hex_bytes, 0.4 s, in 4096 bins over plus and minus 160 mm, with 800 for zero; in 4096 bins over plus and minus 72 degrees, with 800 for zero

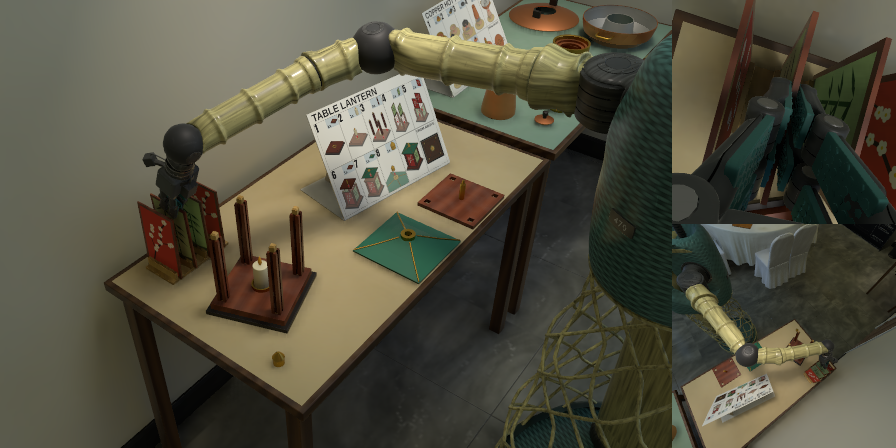R -398 1036 1353, -30 92 27, 61 -3 79, 3. Base. Camera 1222, -1 63 78, 100 1 0

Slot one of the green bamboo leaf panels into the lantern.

86C7FE71A800800800FFC800800800
